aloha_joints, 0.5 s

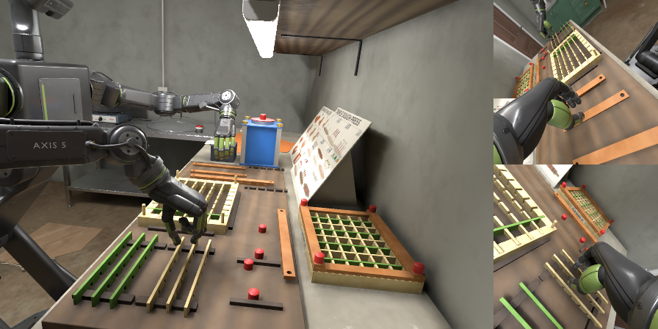R joints 80 65 -86 107 67 -53 30, 516 -265 910, 0 0 -100, 94 33 0, 7, tips 15 31 124, 15 63 125, 7 43 74, -10 40 66, -22 39 59. L joints 67 56 -58 79 110 -87 -70, 490 299 937, 1 -1 -100, -1 100 -1, 17, tips 15 -31 124, 21 -63 126, 5 -63 126, -13 -63 121, -27 -66 109. Torso joints 393. Base. Camera 658 -793 1232, -6 96 -28, 99 8 7
[1.176, 0.984, -1.015, 1.375, 1.926, -1.512, -1.219, 0.18, 0.015, -0.031, 0.124, 0.021, -0.063, 0.126, 0.005, -0.063, 0.126, -0.013, -0.063, 0.121, -0.027, -0.066, 0.109, 1.396, 1.131, -1.502, 1.874, 1.167, -0.920, 0.524, 0.08, 0.015, 0.031, 0.124, 0.015, 0.063, 0.125, 0.007, 0.043, 0.074, -0.010, 0.040, 0.066, -0.022, 0.039, 0.059, 0.393, 0.000, 0.000, 0.000]

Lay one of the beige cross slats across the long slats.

[1.175, 0.984, -1.015, 1.375, 1.925, -1.512, -1.219, 0.18, 0.015, -0.031, 0.124, 0.021, -0.063, 0.126, 0.005, -0.063, 0.125, -0.013, -0.063, 0.121, -0.027, -0.065, 0.109, 1.359, 1.165, -1.481, 1.858, 0.960, -1.052, 0.923, 0.07, 0.015, 0.031, 0.124, 0.015, 0.063, 0.125, 0.007, 0.044, 0.074, -0.010, 0.040, 0.066, -0.021, 0.039, 0.059, 0.393, 0.000, 0.000, 0.000]
